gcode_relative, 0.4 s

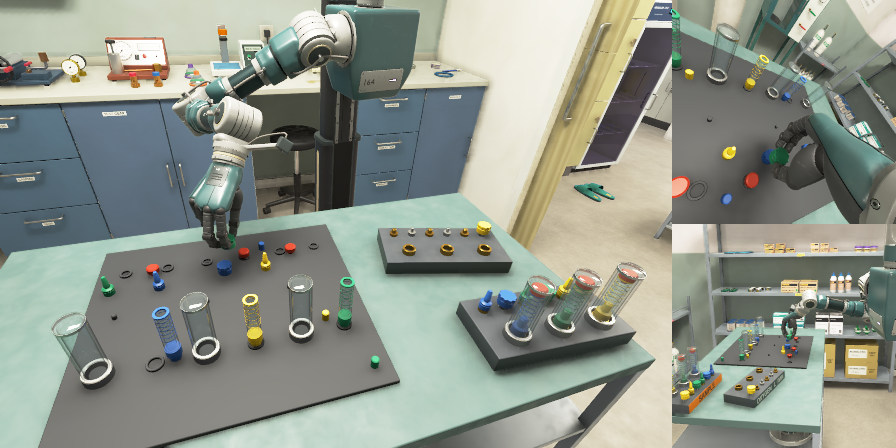R 375 -484 84, 2 -3 -100, 74 -67 4, 22, tips 15 28 124, 24 64 125, 6 65 125, -10 41 57, -22 41 52. Base. Camera 952 -562 501, -72 39 -57, 45 89 4

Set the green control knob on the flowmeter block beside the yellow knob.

G91 G1 X62.9 Y69.4 Z12.4 A0.3 B-0.1 C6.4 S7.0
M100 (thumb) 0.3 -0.5 1.1
M100 (ring) 0.3 1.7 -0.7
